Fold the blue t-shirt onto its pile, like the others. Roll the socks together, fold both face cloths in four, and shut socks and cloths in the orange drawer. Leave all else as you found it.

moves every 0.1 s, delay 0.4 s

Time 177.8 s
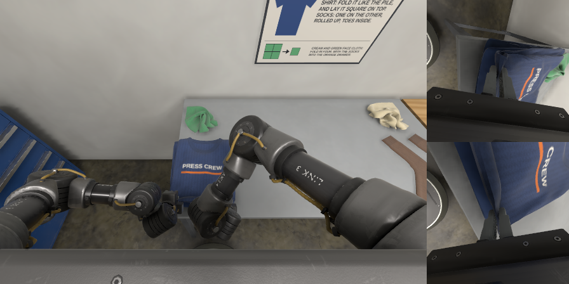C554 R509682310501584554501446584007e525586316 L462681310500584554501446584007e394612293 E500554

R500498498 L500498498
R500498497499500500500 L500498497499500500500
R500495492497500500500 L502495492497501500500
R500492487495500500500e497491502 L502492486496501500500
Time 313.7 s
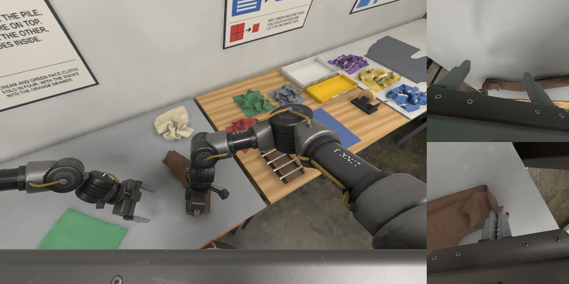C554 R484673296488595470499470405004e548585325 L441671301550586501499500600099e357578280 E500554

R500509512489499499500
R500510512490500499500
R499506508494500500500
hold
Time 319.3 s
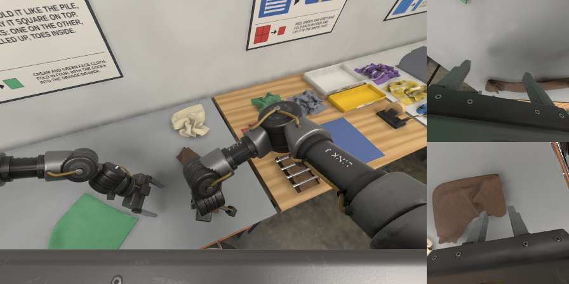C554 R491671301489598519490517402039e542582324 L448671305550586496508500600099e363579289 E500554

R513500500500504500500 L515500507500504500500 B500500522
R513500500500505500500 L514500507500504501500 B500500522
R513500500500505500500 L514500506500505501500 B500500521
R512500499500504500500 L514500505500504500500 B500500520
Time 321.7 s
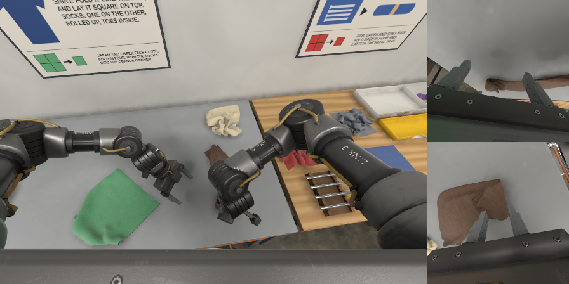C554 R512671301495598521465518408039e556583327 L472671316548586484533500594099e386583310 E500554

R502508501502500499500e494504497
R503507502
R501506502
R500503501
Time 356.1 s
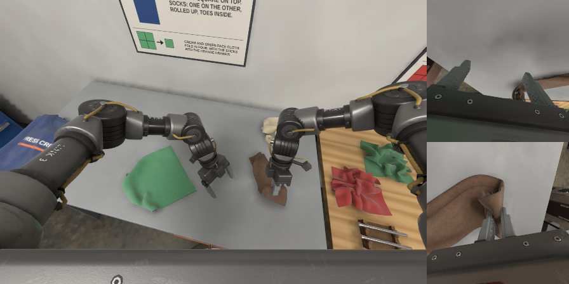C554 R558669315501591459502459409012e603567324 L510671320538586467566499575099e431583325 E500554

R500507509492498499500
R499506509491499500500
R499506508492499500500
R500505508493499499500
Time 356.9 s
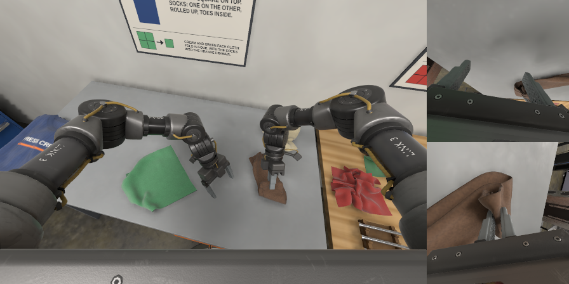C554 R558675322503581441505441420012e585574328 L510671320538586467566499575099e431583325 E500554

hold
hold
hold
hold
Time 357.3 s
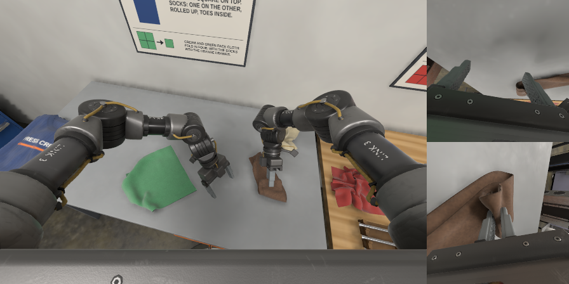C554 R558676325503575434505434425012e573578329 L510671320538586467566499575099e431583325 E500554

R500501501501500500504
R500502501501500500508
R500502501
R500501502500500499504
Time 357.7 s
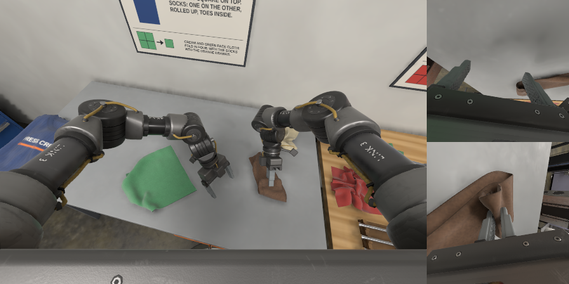C554 R558676325504575434505434425012e570579329 L510671320538586467566499575099e430583326 E500554

R500499504
R499498505500500500503
R500497505
R500496504501500500504
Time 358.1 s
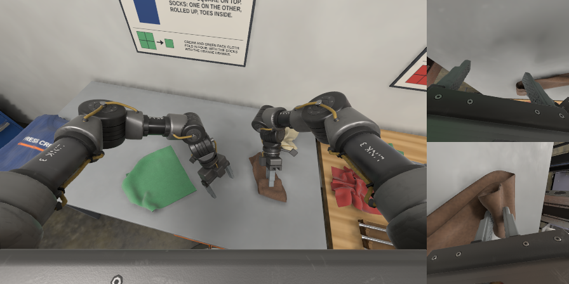C554 R558677326504576435505435425024e571579329 L510671320538586467566499575099e431583325 E500554

R500493503504500500500
R500489503508500500503
R500486504510500501500
R500486503511500501503
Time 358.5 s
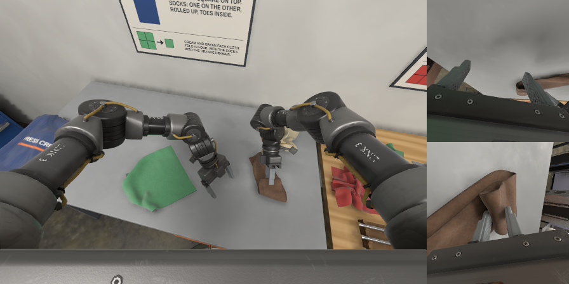C554 R558676327504576435504434425027e568579329 L510671320538586467566499575099e431583325 E500554

R500487501513500501500
R500488499515500501503
R500490496517501501500
R500492492517501501500
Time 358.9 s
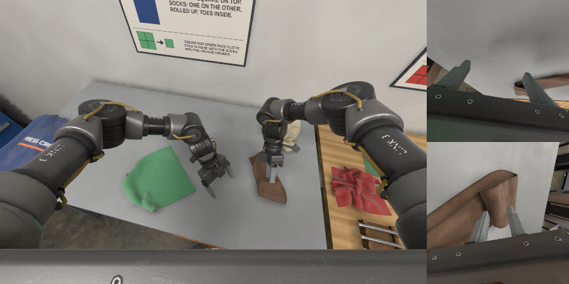C554 R558671329504583444505444417037e579572330 L510671320538586467566499575099e430583325 E500554

R500494490516501501500
R500496490516501501503
R501498490517501500500
R502500490516501500500
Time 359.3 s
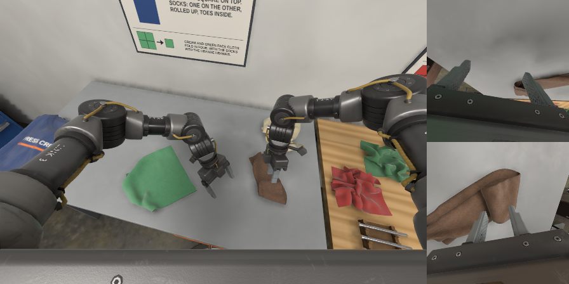C554 R558667329503593463505463407040e597565327 L510671320538586467566499575099e431583325 E500554

R503501489516501500500e512502493
R504502488516502500500
R504503488517502500500
R504503488516501501500
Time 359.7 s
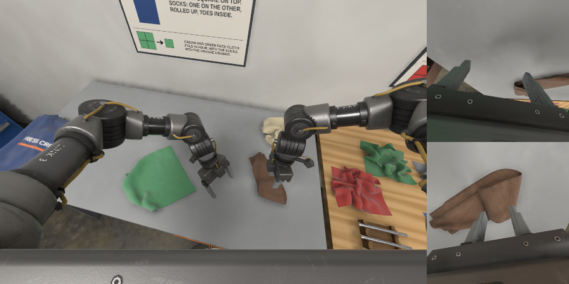C554 R558665324501600491504491401043e608563323 L510671320538586467566499575099e431583325 E500554

R503501492509500501500
R501500498503500500500
hold
hold
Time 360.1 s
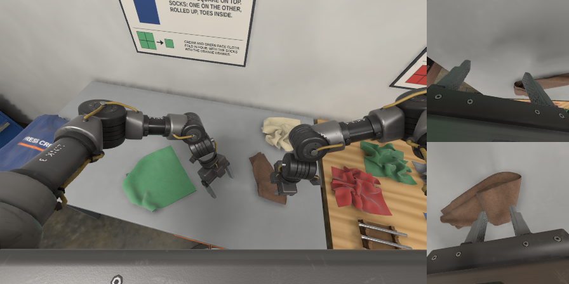C554 R560666319500599516501516401043e612566320 L510671320538586467566499575099e431583325 E500554

R498505495501504500500
R497510490502508500497
R497512489502509499500
R496511491502509499500
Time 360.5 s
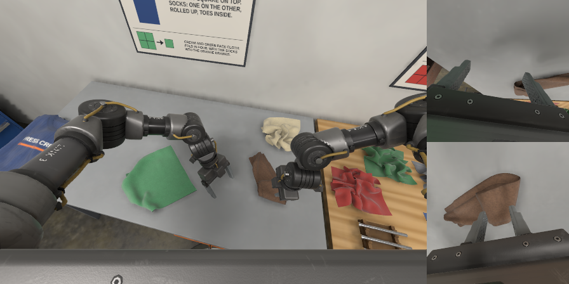C554 R560666318500598521501521402043e614568318 L510671320538586467566499575099e431583325 E500554

R497511494502509499496
R499511496502509500500
R500511498501507500500
R500510499500504500500
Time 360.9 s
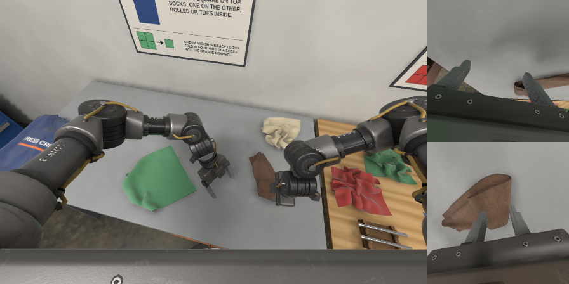C554 R559669315502597523492523403042e609573320 L510671320538586467566499575099e430583326 E500554

R500510500500503500500
R500510500500503500500
R500509500500503500500e497505499
R500508499500503500500e497504500
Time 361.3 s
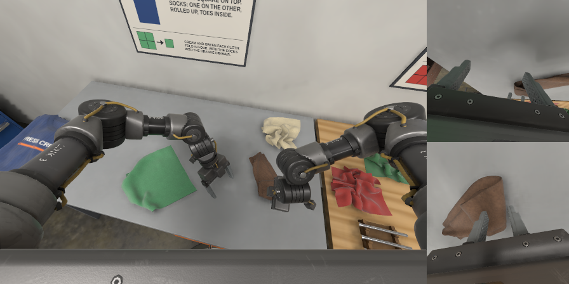C554 R559675313506597525479526406038e605578320 L510671320538586467566499575099e431583325 E500554

R500505500
hold
hold
hold
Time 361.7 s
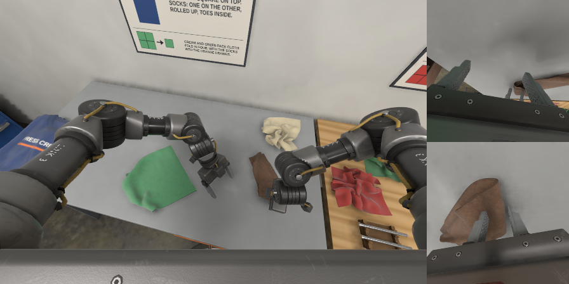C554 R559679313507597525475526407038e604581319 L510671320538586467566499575099e431583325 E500554

hold
R500501500
hold
R500501500
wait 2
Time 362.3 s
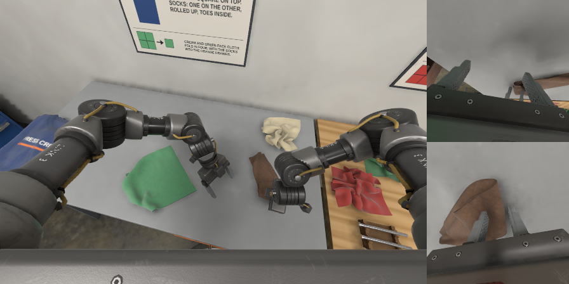C554 R559680313507597525474526407038e604582319 L510671320538586467566499575099e431583325 E500554

R500500500500500500495
R500500501
R500501502500500500490
R501501503
R501501503500500500494
R501501503
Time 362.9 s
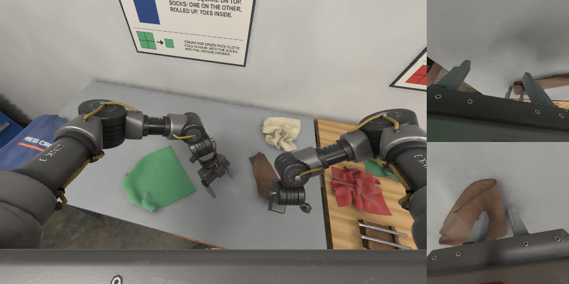C554 R559680313507597525474526407038e604582319 L510671320538586467566499575099e431583325 E500554

R501501502500500500495
R501501503
R501500503500500500494
R501500503
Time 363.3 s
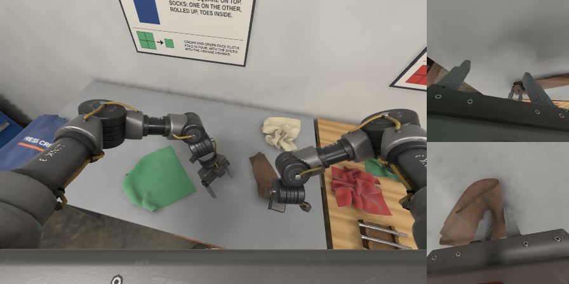C554 R559681314507597525474526407022e605582319 L510671320538586467566499575099e431583326 E500554

R501501502500500500494
R501501503500500500494
R501500503
R501500503
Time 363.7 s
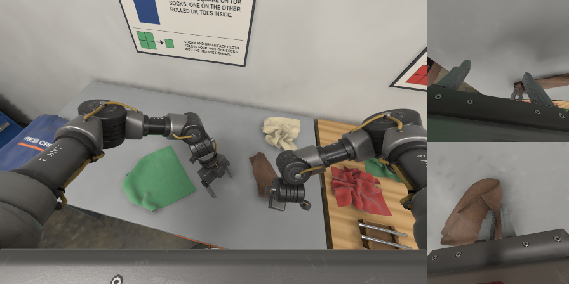C554 R560681315507597525474526407013e605582319 L510671320538586467566499575099e431583326 E500554

hold
hold
R500501500
hold
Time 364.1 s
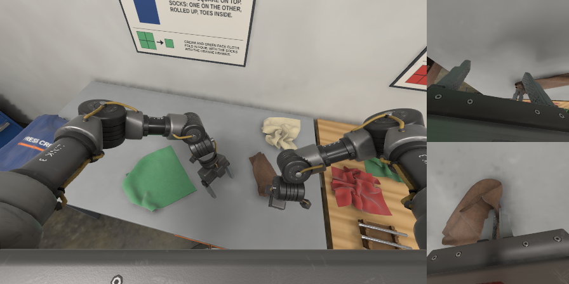C554 R560681316507597525474526407007e606581319 L510671320538586467566499575099e431583326 E500554

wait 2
R500499494498500501500
R501497488497499501500
R501497485497498501500
R500497484497499501500
R500497483496499501500
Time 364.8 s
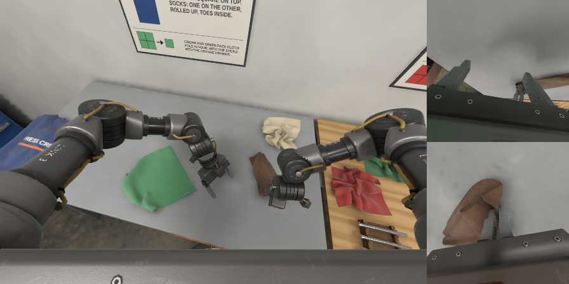C554 R560681316507597525474526407007e606581318 L510671320538586467566499575099e431583326 E500554

R501497483496498501500
R501498482497498501500
R501498482497499501500
R501498485497499501500
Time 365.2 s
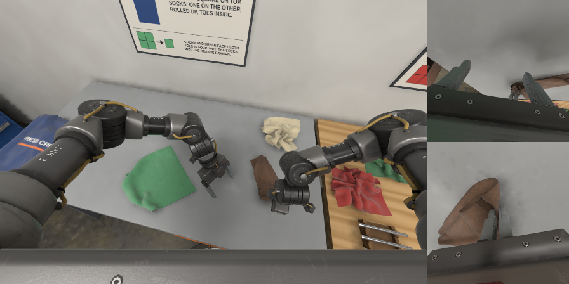C554 R560679310505598520475521405007e608581318 L510671320538586467566499575099e430583326 E500554

R500497490497498500500
R499492495494496501500
R499488500492495502500
R499485504491495502500e507479504
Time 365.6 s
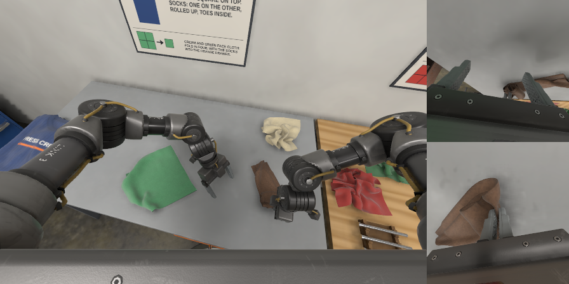C554 R561678303503599516477516404007e610582316 L510671320538586467566499575099e430583325 E500554

R499484506491494502500
R499486508491494501500
R499490509490494500500
R498491511490493501500
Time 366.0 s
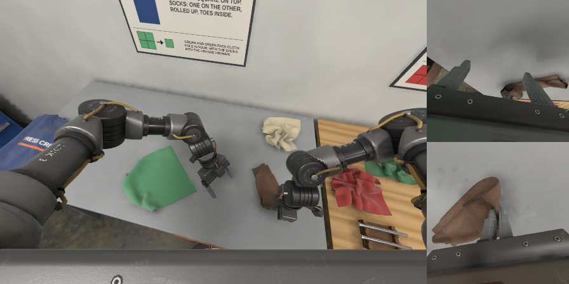C554 R561674301501600506483506402006e612578316 L510671320538586467566499575099e431582325 E500554

R498492512491493501500
R499494513491493500500
R499496514491493500500
R499498509
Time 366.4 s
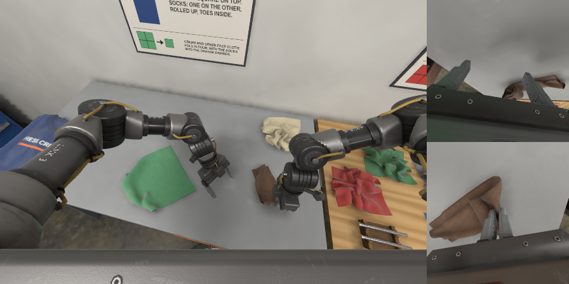C554 R560669304500600492492492401006e613570318 L510670320538586467566499575099e431582326 E500554

R499499503
hold
hold
hold
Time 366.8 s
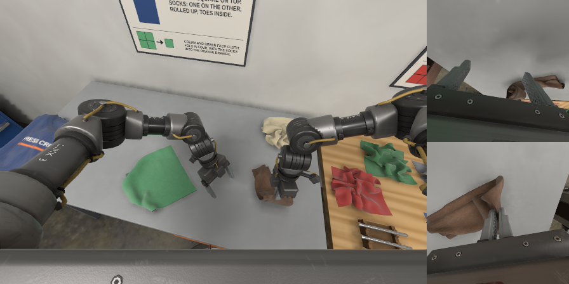C554 R560666309501598480502480402006e611566321 L510670320538586467566499575099e430582326 E500554

hold
hold
R499500506496497500500
R499501512492494500500
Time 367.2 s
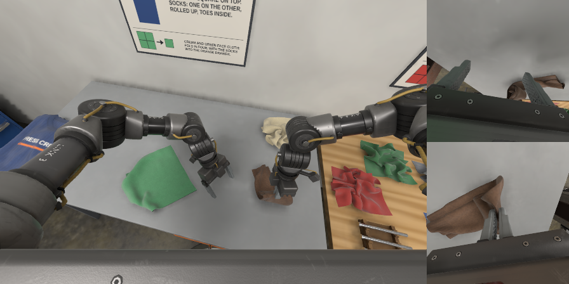C554 R559666310501598479502479402006e610566321 L510670320538586467566499575099e430582326 E500554

R498501515491493500500
R498502514491493499500
R498503513491493499500
R498504512491493499500
R498504511492494499500
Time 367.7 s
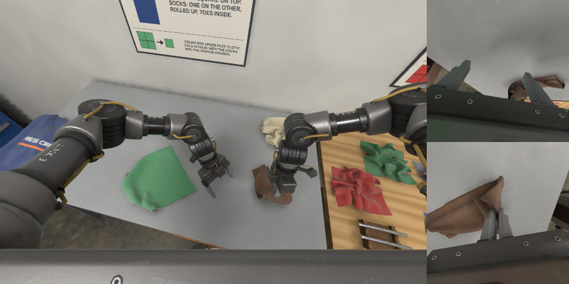C554 R559666313502596474507474404006e607566323 L510670320538586467566499575099e430582326 E500554

R498506511493495499500
R499508511494495498500
R499509510494495498500
R499509509493496498500
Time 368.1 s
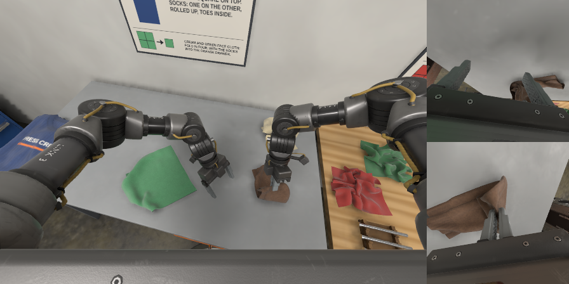C554 R558668319507592461516460410006e598566327 L510671320538586467566499575099e431582325 E500554

R499508509494496498500
R499507508496497499500
R499506507497498499500
R500506506498499499500
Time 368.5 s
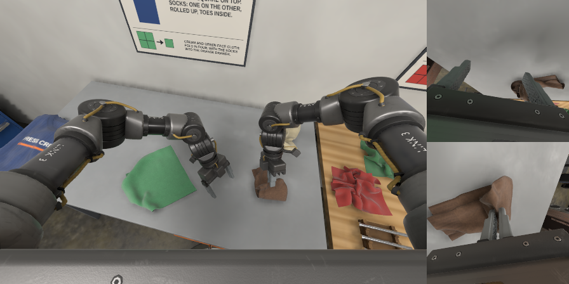C554 R558671323512587452522451416006e586569329 L510670320538586467566499575099e430582325 E500554

R499505505498499500500
R499503503499499500500
hold
hold
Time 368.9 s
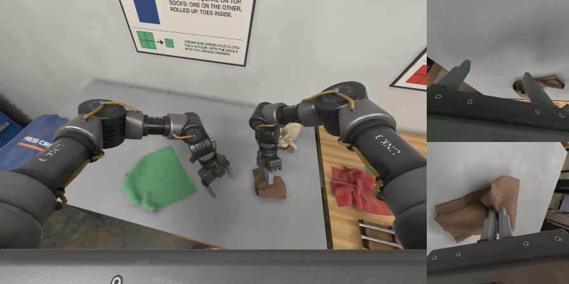C554 R557674327516583446524444421006e574573330 L510670320538586467566499575099e431582325 E500554

hold
hold
R500501501500500499509
hold
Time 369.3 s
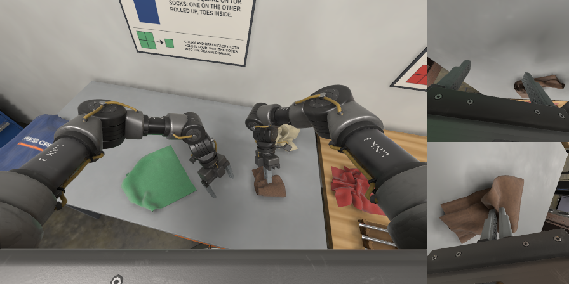C554 R557676328517582445525442422006e570575330 L510671320538586467566499575099e431582325 E500554

R499501501500499500513
R499500502
R499498503500500500504
R499497504
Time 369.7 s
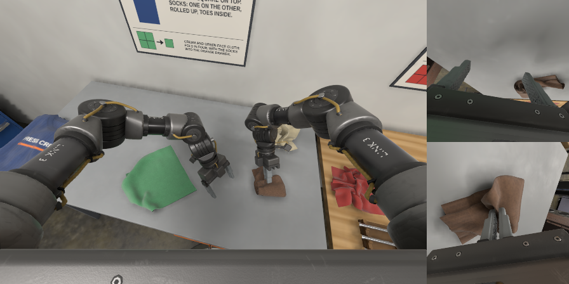C554 R557676329517582445524442422012e569575330 L510670320538586467566499575099e430582326 E500554

R499496505501500500504
R499493505504500501500
R499489504506500502505
R499486504507500502500
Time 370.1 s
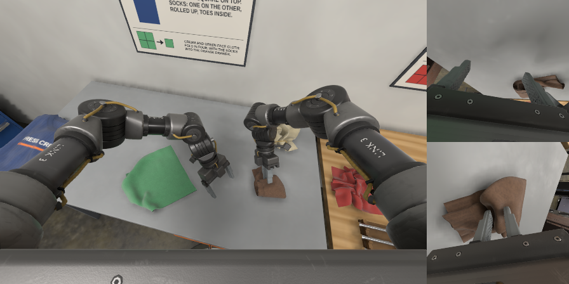C554 R556675330518582445525442422023e568575330 L510670320538586467566499575099e430582326 E500554

R500485503508500502505
R500485501511501503500e534478499
R500487498513502504506
R500488495514502505500
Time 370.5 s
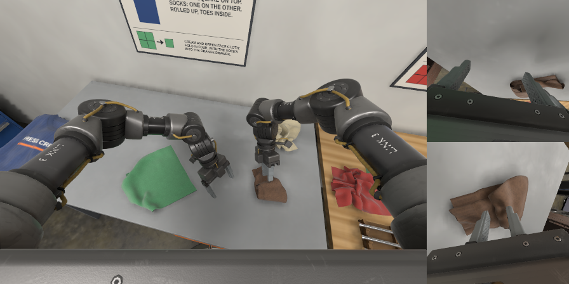C554 R556672332516585450526448419032e573572331 L510671320538586467566499575099e431582325 E500554

R502489493515501505505
R503492492515501504500
R503494491515502504503
R503498490515502504500
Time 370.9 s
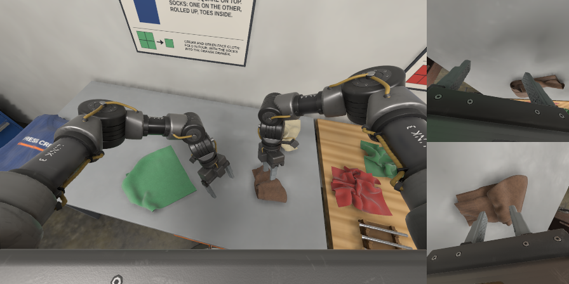C554 R556666332512592463527462412043e587563330 L510671320538586467566499575099e431582325 E500554

R504500490515502504500
R506501489515502504500
R507500489516502504505
R507500487516502504500
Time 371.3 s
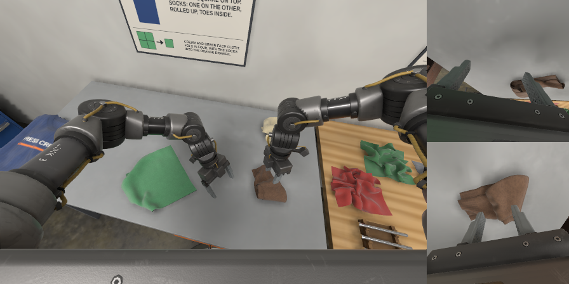C554 R557662328504599489526488404051e602559326 L510671320538586467566499575099e430582326 E500554

R507500487515502504500
R504499492510501502500
hold
R500500500500500500500
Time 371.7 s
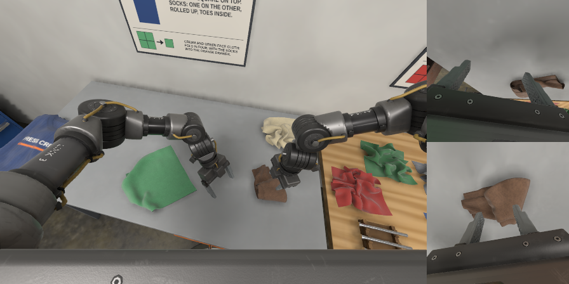C554 R559663324498600509524510403056e613561320 L510671320538586467566499575099e430582325 E500554

hold
R500501499500501500500
R498505493500504500500e492502505
R495510488500507500497
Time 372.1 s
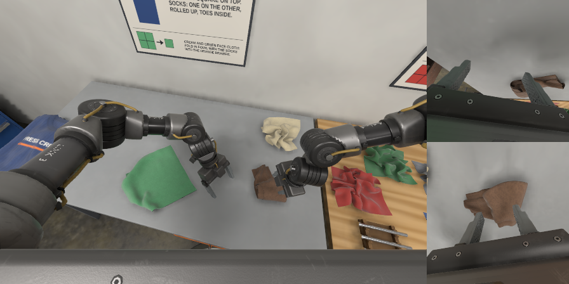C554 R561662321495597524521525405056e619565316 L510670320538586467566499575099e430582326 E500554

R494512487500508500500
R495512488499508500500
R497512491500508500500
R499513494500508500500
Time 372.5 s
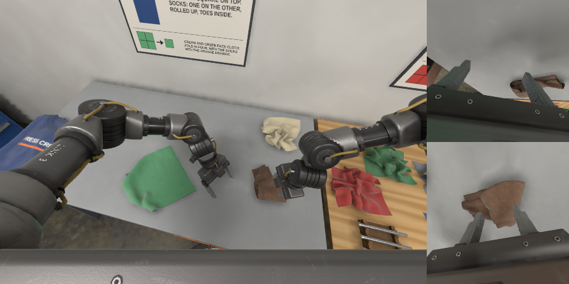C554 R561664320496597524519524405056e618565317 L510671320538586467566499575099e430583326 E500554

R499513497500506500500
R500513499500504500500
R500512500500503500500
R500512500500503500500
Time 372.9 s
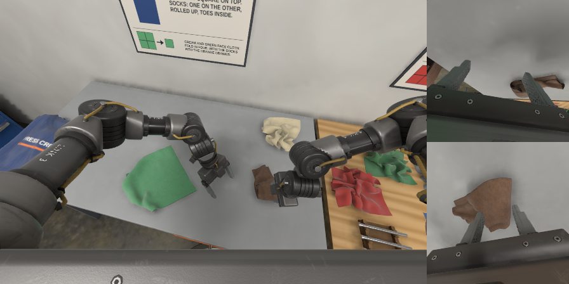C554 R559670314499597524505524403053e613571318 L510671320538586467566499575099e431583325 E500554

R500513500500503500500
R500512500500503500500
R500507500
hold
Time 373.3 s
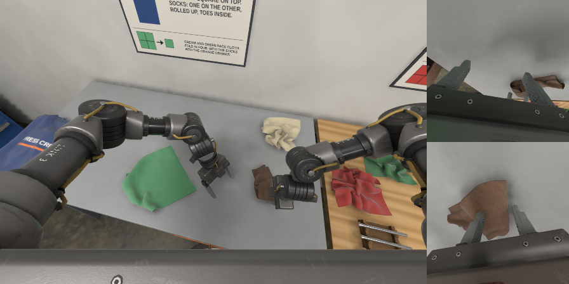C554 R559676314500597524499524403053e611576318 L510671320538586467566499575099e431583325 E500554

hold
R500500501499500501493
R500500503498500501486
R500500504497500500500
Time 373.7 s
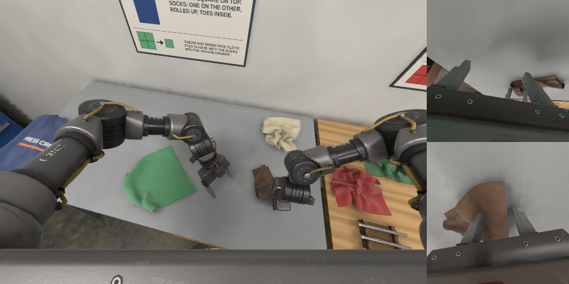C554 R559680314501597524496524403053e611580316 L510671320538586467566499575099e431583325 E500554

R500499503497500500488
R500499503497500500500
R500500503496500500493
R500500503496500500500
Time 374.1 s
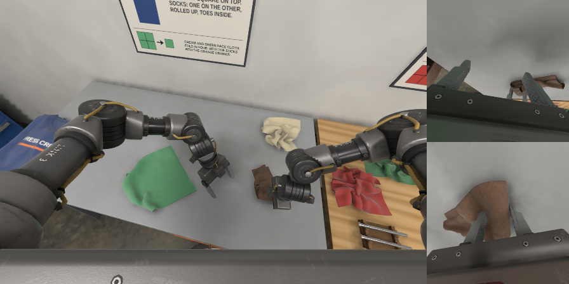C554 R559679315500597522496522403039e612579316 L510671320538586467566499575099e431583326 E500554

R500500503497500500493
R500500504497500500500
R500501504497500500490
R500501504497500501490
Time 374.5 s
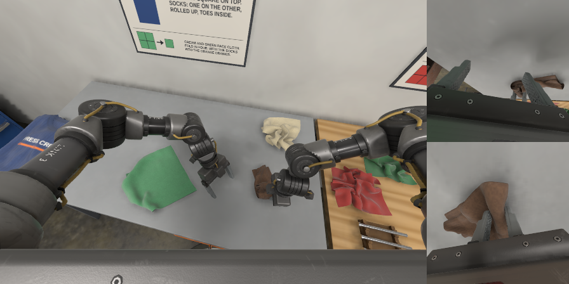C554 R559679316500599517496517402027e611577317 L510671320538586467566499575099e431583326 E500554

R501501504497500501493
R501501503498500500493
R500501501499500500494
R500501500500500500494
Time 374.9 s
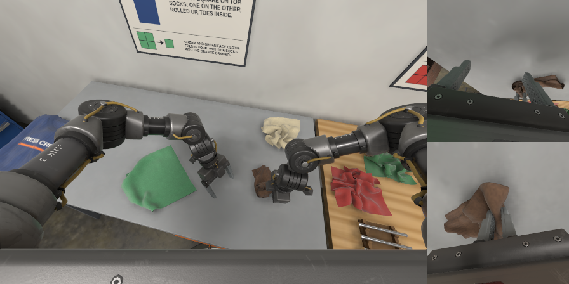C554 R559679318501599513496513401014e611576318 L510671320538586467566499575099e431583326 E500554

R500502500501500500495
hold
hold
hold
